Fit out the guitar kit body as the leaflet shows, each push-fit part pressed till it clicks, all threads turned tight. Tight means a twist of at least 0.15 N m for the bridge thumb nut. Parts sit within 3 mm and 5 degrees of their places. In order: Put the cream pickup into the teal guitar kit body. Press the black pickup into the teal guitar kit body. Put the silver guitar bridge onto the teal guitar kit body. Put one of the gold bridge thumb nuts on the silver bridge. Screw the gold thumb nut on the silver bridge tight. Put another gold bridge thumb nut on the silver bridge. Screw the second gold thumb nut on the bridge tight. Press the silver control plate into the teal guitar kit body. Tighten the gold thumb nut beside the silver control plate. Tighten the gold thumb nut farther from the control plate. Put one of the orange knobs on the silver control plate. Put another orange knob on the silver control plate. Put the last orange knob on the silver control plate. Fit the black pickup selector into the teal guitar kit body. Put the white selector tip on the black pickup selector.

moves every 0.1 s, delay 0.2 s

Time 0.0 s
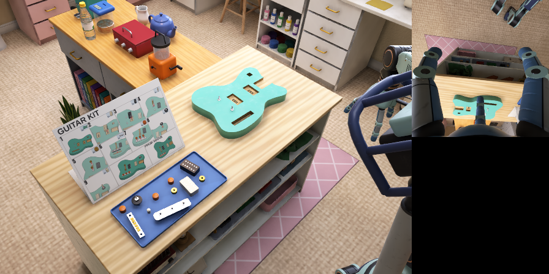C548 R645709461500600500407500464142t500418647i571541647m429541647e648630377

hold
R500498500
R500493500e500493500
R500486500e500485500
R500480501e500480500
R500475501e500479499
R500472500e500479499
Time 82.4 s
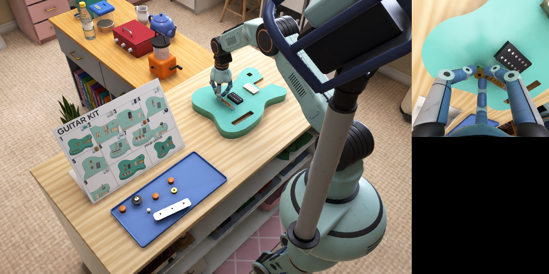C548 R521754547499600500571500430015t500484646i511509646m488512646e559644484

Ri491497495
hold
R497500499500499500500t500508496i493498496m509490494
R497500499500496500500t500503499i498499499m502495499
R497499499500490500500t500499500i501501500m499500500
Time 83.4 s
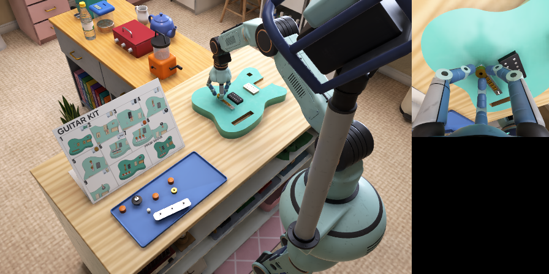C548 R521754546500600500595500470023t500480647i514512647m484513646e558644484

R500499500500445500500
R500499500501445500500
R501500500501445500500i499499499
R501500500500445500500
R500500500500446500500
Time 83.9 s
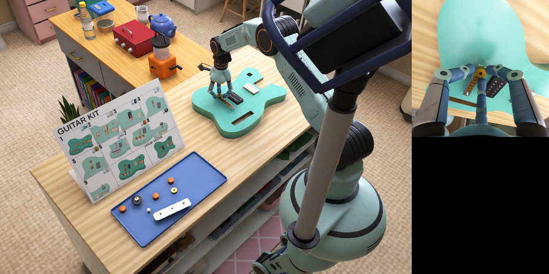C548 R521754546500600500575500567024t500479647i515511646m484513646e558644484

R500500500500445500500i500499500
R500500500500446500500
R501500500500445500500
R501500500501445500500
R500500500501445500500
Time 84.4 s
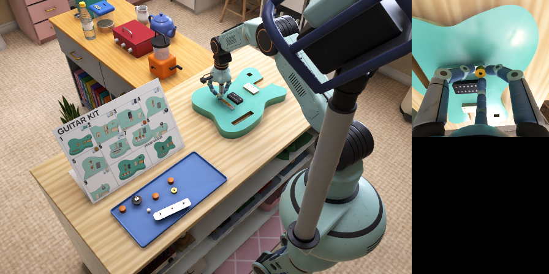C548 R521754546499600500482500598024t500479647i515511646m484513646e558644484

R500500500500445499500
R500500501500445499500
R500500501501445500500i499500500
R500500500501446500500
R500500500500445500500
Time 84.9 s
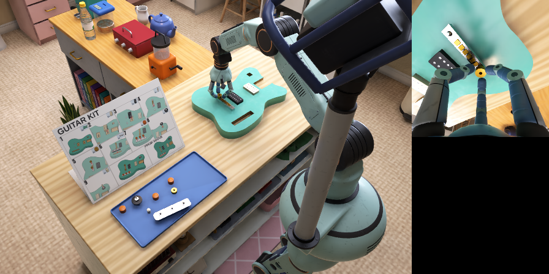C548 R521754546500600500407500536024t500479647i515511646m484513646e558644484

R500500500500445499500
R500500501501444499500
R500500500501445500500
R500500500500445500500i500499500
R500501500500446500500
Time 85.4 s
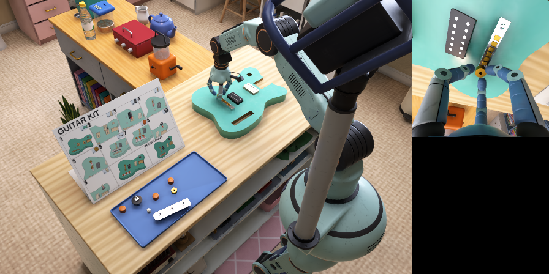C548 R521754546500600500422500438024t500479647i514512646m484513646e558644484

R499501500500445500500i502500500m500499500
R499501500501446500500
R500501500501449500500i502500500
R500501500500468500500m499500500
R500500500500489500500i502500500m499499500
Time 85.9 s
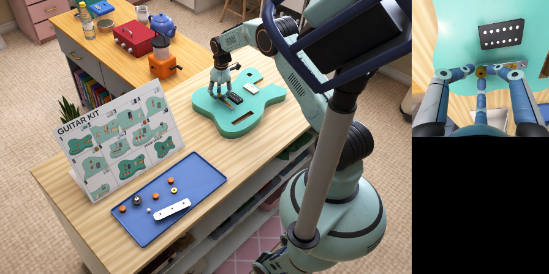C548 R521754546499600500512500401024t500479647i516511646m484513646e558644484

Rm498499500
Ri501499500
Rt500505500i497497500m503496500
Rm503497500
Rt500505500m504497500
Rt500505500i499499500m504498500
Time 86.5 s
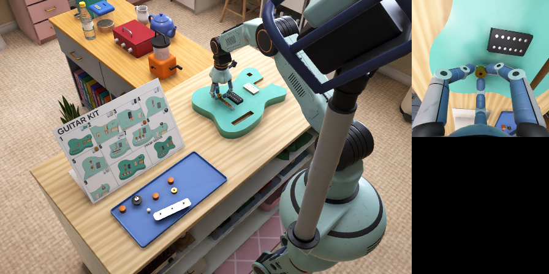C548 R521754546499600500531500405024t500480647i517510646m482511646e558644484

Rt500503499i497498499m503498499
Rt500506497i492495496m508495496
R500501500500504500500t500507496i490494495m509494495
R500500500500523500500m509495495
R500500500500543500500
R501500500499553500500t500507496m509494495
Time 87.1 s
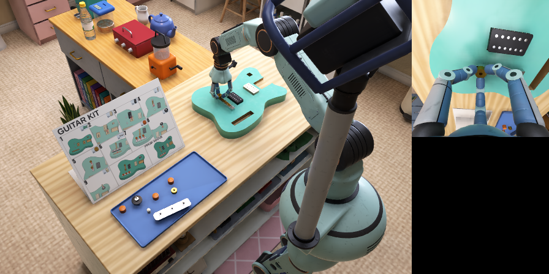C548 R521754546499600500528500404017t500485647i515509646m486508647e558644484

R501500500499555500500t500508495i489495494m510493494
R501500500500555500500t500510495i487494493m511492493
R501499500500555500500m512492493
R501499500500556500500
R501499500499556500500
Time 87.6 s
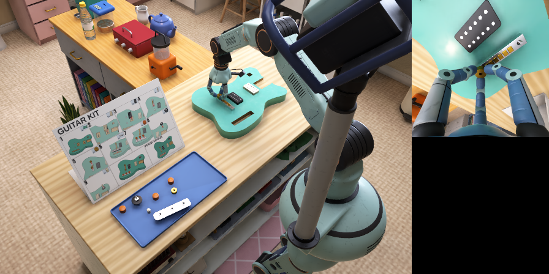C548 R521754546500600500440500420016t500485646i514508646m486508646e558644484

R500499499499555500500
R500499499500555500500
R500499499500555500500
R500499499500556501500
R500499499500556501500
